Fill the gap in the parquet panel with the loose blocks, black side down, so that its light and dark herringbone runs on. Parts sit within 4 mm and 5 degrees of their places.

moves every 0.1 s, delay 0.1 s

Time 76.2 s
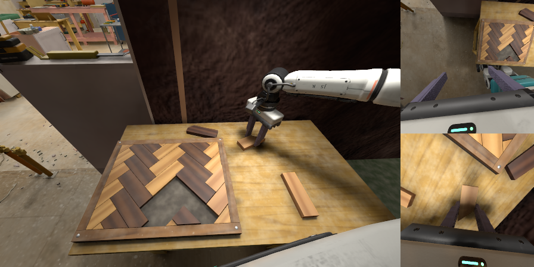C546 R558616354500600500454500589045e609530302 L394513278500600500597500524128e395477210 E486546

R480471482500476500500
R470484472500463500500
R465493468499458500500
R464496468499457500500
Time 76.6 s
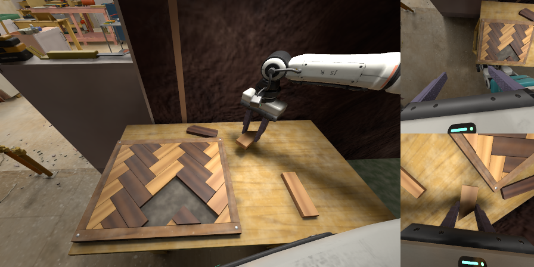C545 R550604347500600501426499567045e609525302 L394512278500600500597500524128e395477211 E486546

R464497468499456500500
R464497468500457501500e485494509
R464498468499457501500
R464498468499457500500
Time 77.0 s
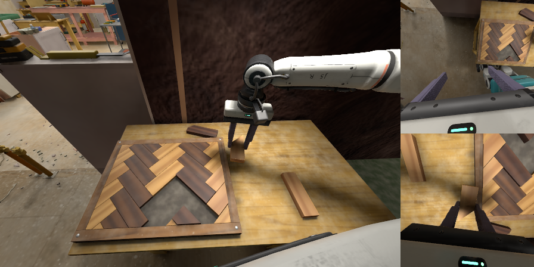C546 R534602333500600501400500507045e603523306 L394512278500600500597500524128e395477211 E486546

R464499468500457500500
R465499468500457501500
R465499468499457501500e468497512
R464499468499457500500e465496512
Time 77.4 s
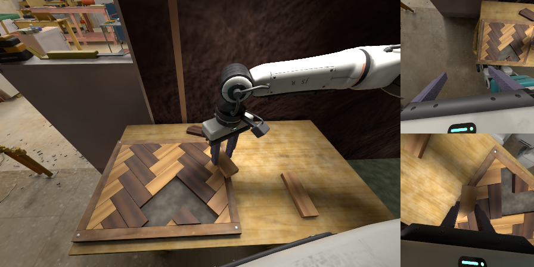C546 R518602318500600501417500444045e592522311 L394513278500600500597500524128e395477210 E486546

R464499468500457500500e463499511
R464500468500457501500e463501509
R464501468499457501500e461502507
R464502469499457500500e458502505
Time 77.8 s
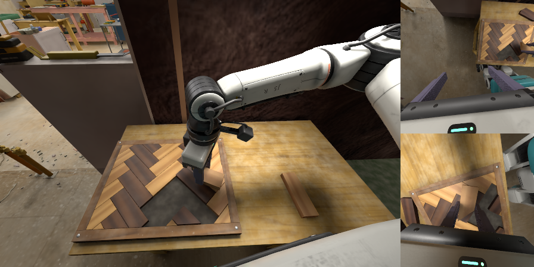C546 R503602304500600500469500405045e576522316 L394513278500600500597500524128e395477210 E486546

R464502469500456500500e455502502
R465502468500457501500
R467502469499459501500
R469503472499462500500
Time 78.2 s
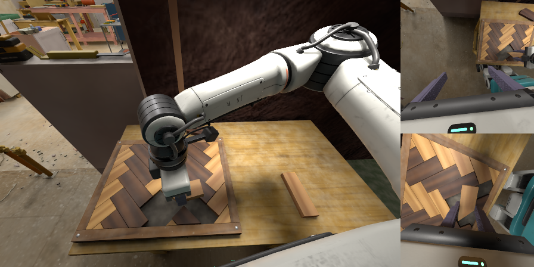C546 R487602290500600500535500406045e556523317 L394513278500600500597500524128e395477211 E486546

R476507480500471500500
R485512487500481501500
R493513494500491501500
R498510498
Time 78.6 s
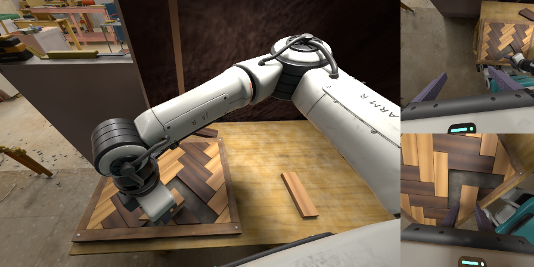C545 R476606281500600500572499431045e542526315 L394513279500600500597500524128e395477211 E486546

R500507500
R500504500
R500502500
hold
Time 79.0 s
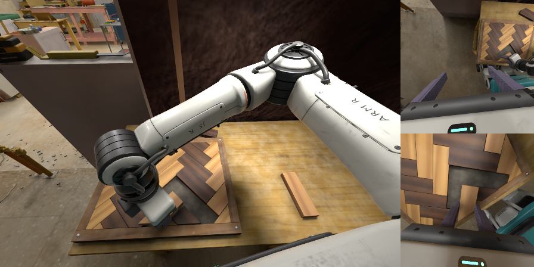C546 R476609280500600500574500432045e541528315 L394513278500600500597500524128e395477211 E486546

hold
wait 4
R500502500
R500504501
R500506501
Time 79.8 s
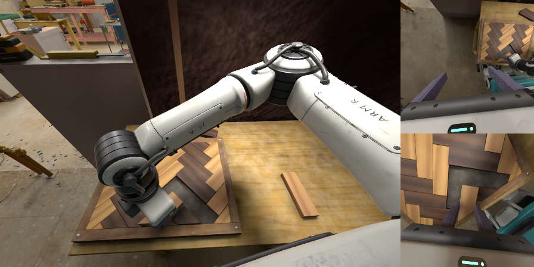C546 R476610280500600500573500432045e541528315 L394513278500600500597500524128e395477211 E486546

R500507500
R500507499
R500507499
R500507500
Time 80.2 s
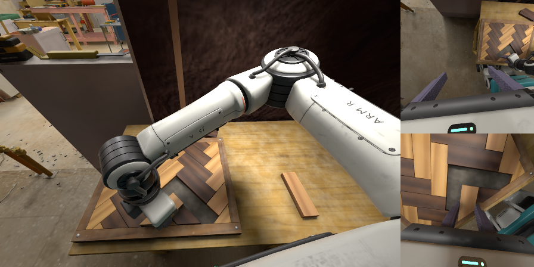C546 R476613280500600500574500432045e540530315 L394513278500600500597500524128e395477211 E486546

R500506500
R500504500
R500503500
hold
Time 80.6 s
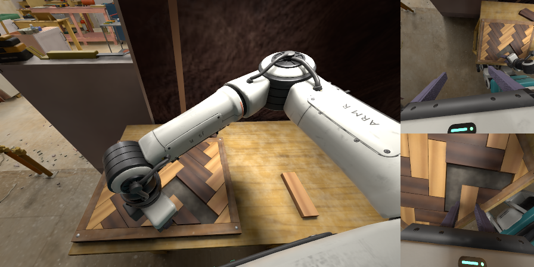C546 R476615280500600500574500432045e540531315 L394513278500600500597500524128e395477211 E486546

hold
hold
R500500500500500500510
R500500500500500500508
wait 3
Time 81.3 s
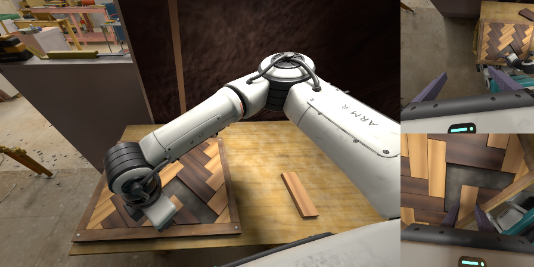C546 R476616280500600500573500432052e540531315 L394513278500600500597500524128e395477211 E486546

hold
R500496500
R500489500
R507480502500498500514
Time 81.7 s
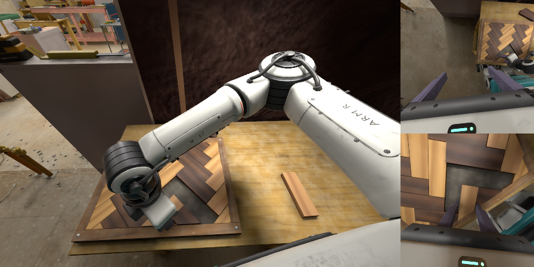C546 R476614280500600500573500432053e540531315 L394513278500600500597500524128e395477211 E486546

R519473505500495500500
R533476508500493500500
R545486512500491500500
R551494514500489500500e555493503
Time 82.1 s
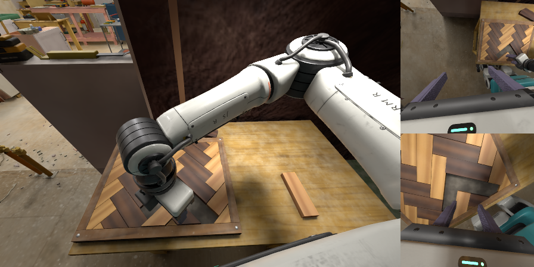C545 R486605283500600500579500438067e550526317 L394513278500600500597500524128e395477211 E486546

R553498514500488499500
R553499514500488499500
R553499514500489499500
R554500514500489499500
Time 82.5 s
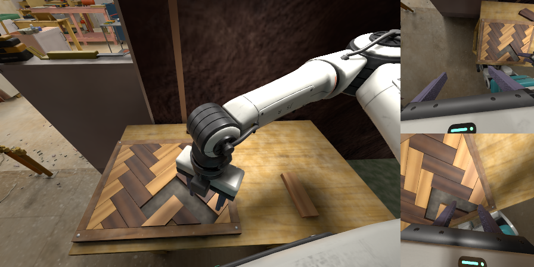C546 R509603289499600500588501453067e576524316 L394513278500600500597500524128e395477210 E486546

R554500514500488499500
R553500514500488499500
R552501515500489499500e556505463
R553501515500489498500e553507458
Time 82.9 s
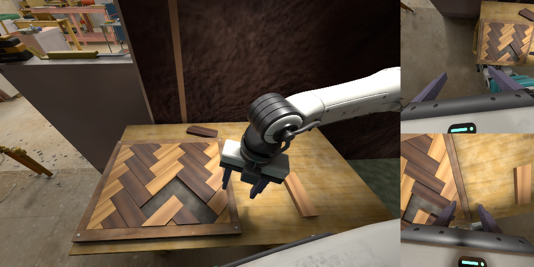C546 R533603295499600500595501470067e604527305 L394513278500600500597500524128e394477210 E486546

R553502514500488499500e548509452
R553503514500488499500
R554503514500489499500
R554503515500489499500
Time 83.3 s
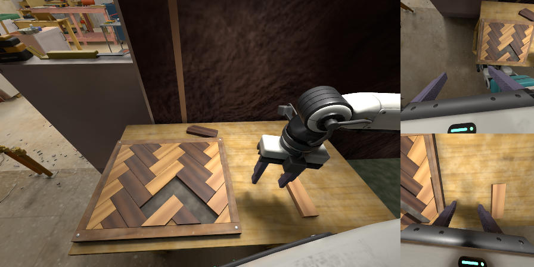C546 R556604302499600500599501487067e627531284 L394512278500600500597500524128e395477211 E486546

R553504515501489499500
R548507513501490499500
R539512511500492498500
R525514508500494498500
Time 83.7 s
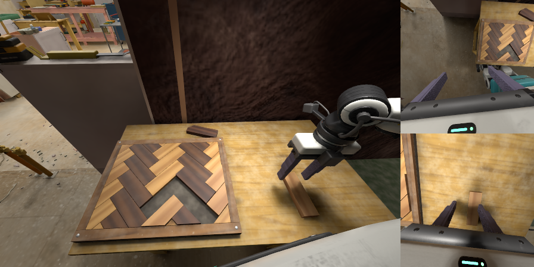C545 R578607307499600500600501503067e637537262 L394512279500600500597500524128e395477211 E486546

R512513504
R504510502
R501506501
R500503500
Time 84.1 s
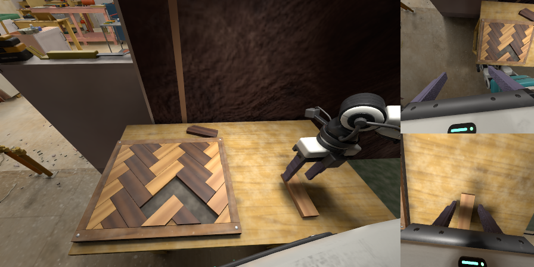C546 R583612309500600500600500507067e638538259 L394512278500600500597500524128e395477211 E486546

hold
hold
hold
R499505500
R499510499
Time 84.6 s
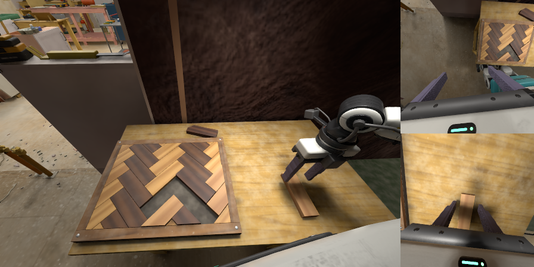C546 R583612309501600500600500506067e638538259 L394512278500600500597500524128e395477211 E486546

R500512499
R500513500
R500510500
R500506500
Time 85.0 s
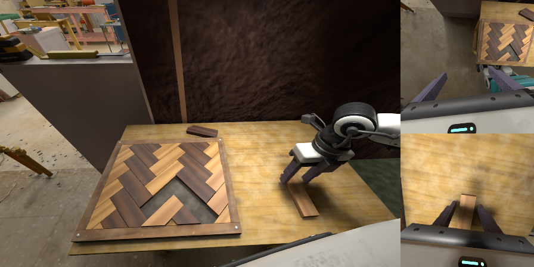C546 R582617308501600500600499506067e638538260 L394512278500600500597500524128e395477211 E486546

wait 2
R500500500500500500460
R500500500500500500460
R500500500500500500460
hold
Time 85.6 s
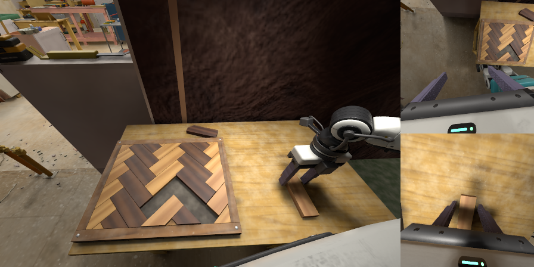C546 R582619308500600500600500506067e638538260 L394512278500600500597500524128e395477211 E486546

R500500500500500500460
R500500500500500500490
R500499500500500500490
R500493500500500500490
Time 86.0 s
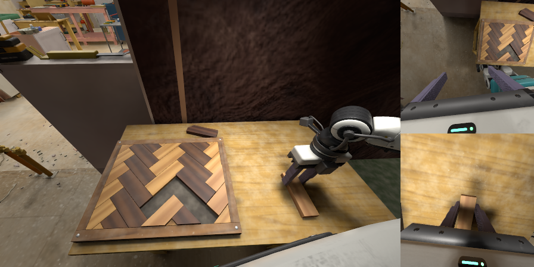C546 R582619308501600500600499506045e638538260 L394512278500600500597500524128e395477211 E486546

R498484500
R493472500500501500500
R485464499500503500500
R470470498500507500500
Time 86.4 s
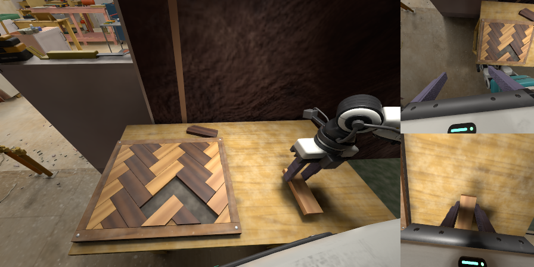C546 R580610308500600501600500505045e638537260 L394512278500600500597500524128e395477211 E486546

R455483498499510500500
R448492498499512500500e478485551
R447496497500512501500e473483550
R447496497500512501500
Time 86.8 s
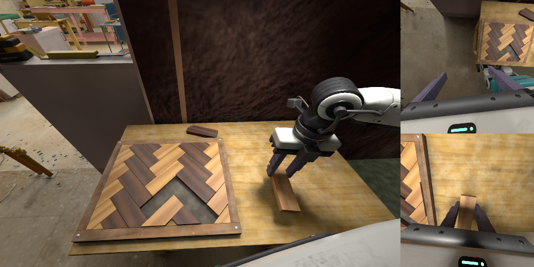C546 R561603307501600500599499490045e631533276 L394513278500600500597500524128e395477210 E486546

R446497496500512501500
R446498497500512501500
R447498497500512501500
R446499497500513501500e449490536
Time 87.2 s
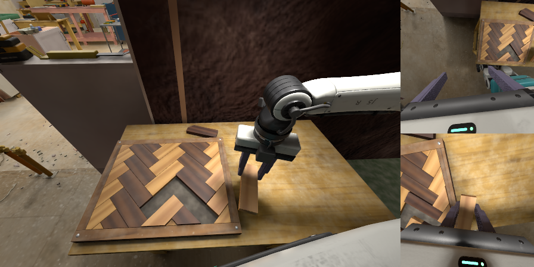C546 R537601306501600500596499472045e614527298 L394512278500600500597500524128e395477211 E486546

R446499497500513501500e447492531
R447500498500512501500e447495525
R447501498500512501500e447495519
R447501497500512501500
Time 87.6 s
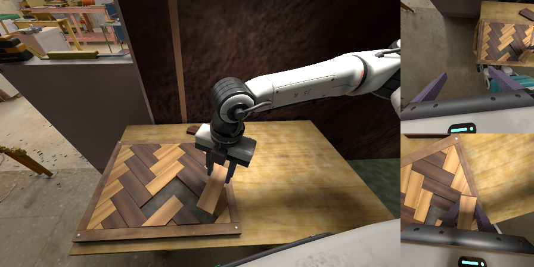C546 R514602304501600500589499454045e590524312 L394513278500600500597500524128e395477210 E486546

R446501497500512501500
R446502497500512501500
R449504498500511501500
R459509499500509502500
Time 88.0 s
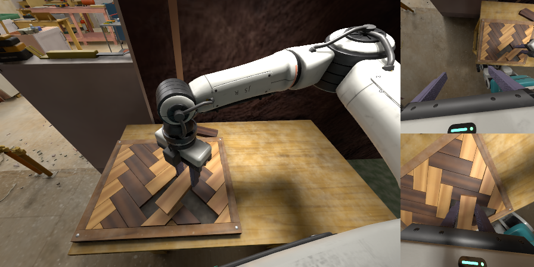C546 R490602303502600499579498439045e565523317 L394512278500600500597500524128e395477211 E486546

R471512500501507502500
R486512500
R496511500
R500507501
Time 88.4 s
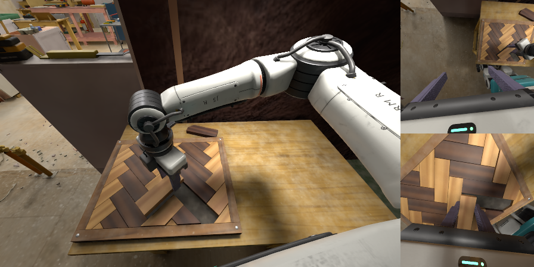C546 R480607302500600500574500432045e552526317 L394512278500600500597500524128e395477211 E486546

R501504501
R501502500
hold
hold
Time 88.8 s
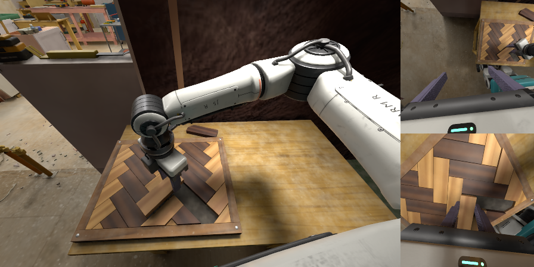C546 R480609302500600500574500432045e552527317 L394512278500600500597500524128e395477211 E486546

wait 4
R500501500
R500503500499501500500
R500506500
R500508500500500500500
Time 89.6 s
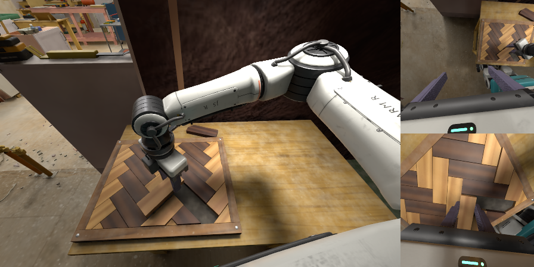C546 R480610302500600499573500432045e552528317 L394512278500600500597500524128e395477211 E486546

R500508500
R499507500
R499507500
R499506500
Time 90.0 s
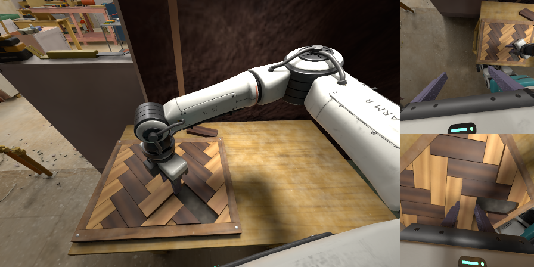C546 R480613303500600500573500432045e552530318 L394512278500600500597500524128e395477211 E486546

R499505500
R500503501
hold
hold
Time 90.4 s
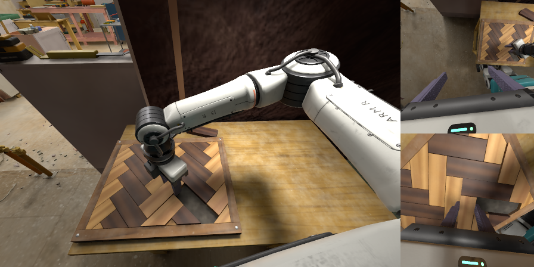C546 R480615303500600500573500432045e551531318 L394512278500600500597500524128e395477211 E486546

R500500500
hold
R500500500500500500510
R500500500500500500508
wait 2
R500499500
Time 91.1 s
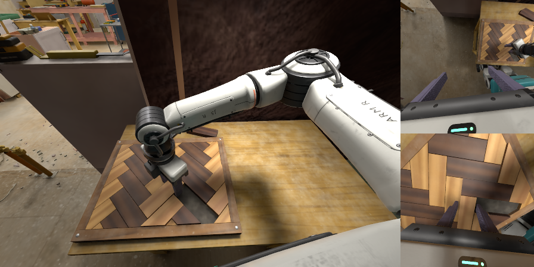C546 R480615303500600500573500432055e551531318 L394512278500600500597500524128e395477211 E486546

R500493500
R501485502500501500514
R504476511500505500500
R508471522500511500500
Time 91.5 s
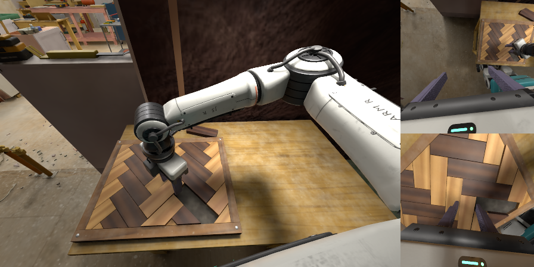C546 R480612303500600500573500432053e552529318 L394512278500600500597500524128e395477211 E486546

R513479536500517500500e518486500
R517490546500522500500
R519496551500524500500
R520499551500525500500
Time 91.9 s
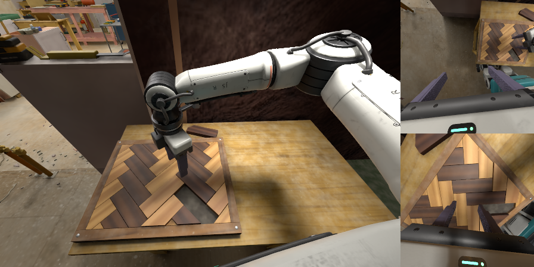C545 R485603318500600500554500416067e559525318 L394512279500600500597500524128e395477211 E486546

R520500551500524500500
R519501551500524500500
R519502551501524499500
R519503550501524499500
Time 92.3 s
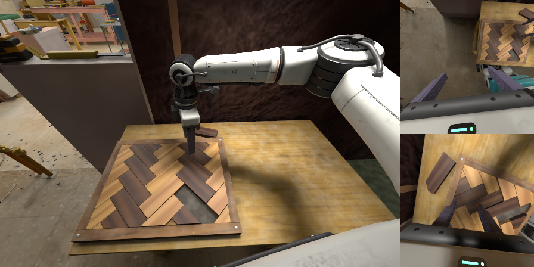C546 R494603340499600499520499402067e565526318 L394512278500600500597500524128e395477211 E486546

R518504550501524500500
R517507548501523500500
R514511539501518500500
R509514527501512500500
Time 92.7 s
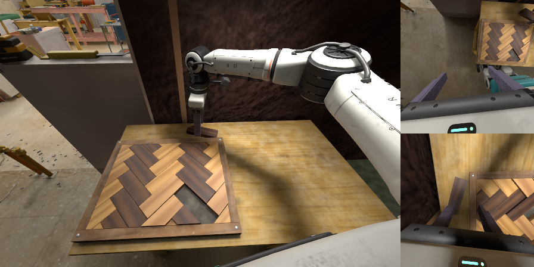C546 R502605362500600499483499401067e562530318 L394512278500600500597500524128e395477211 E486546

R504514515502507500500
R501512506
R501507502
R500504501500500500500
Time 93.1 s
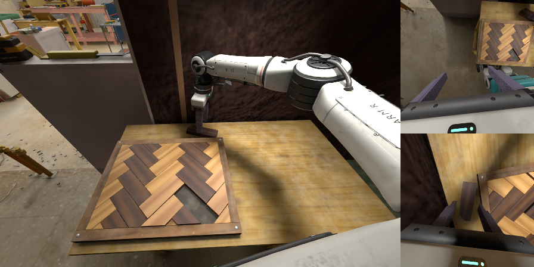C546 R505611370500600500471500404067e559534318 L394512278500600500597500524128e395477211 E486546

hold
hold
hold
R500500500
